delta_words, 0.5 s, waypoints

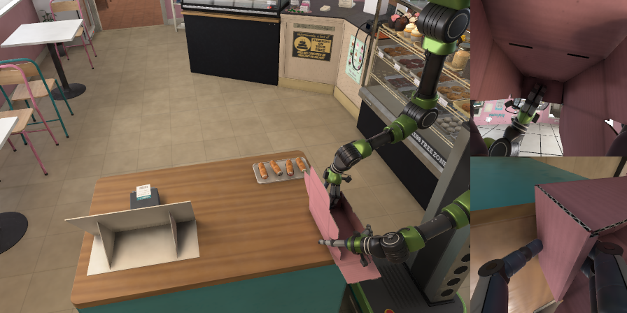R 345 1093 1054, -23 85 -48, 30 -40 -86, 17, tips 0 -15 143, 12 20 145, -12 18 146. L 371 1072 860, -13 58 80, -97 7 -21, 126, tips 0 99 130, 12 -98 131, -12 -95 133. Base. Camera 1123, -3 62 79, 100 4 0

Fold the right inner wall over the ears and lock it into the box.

R up 1 near 3 tipaway 19 cw 7 tipleft 3 close 17t500517493i500488497m500483495 L right 8 up 36 near 51 tipaway 0t500501499i500499499m500496497
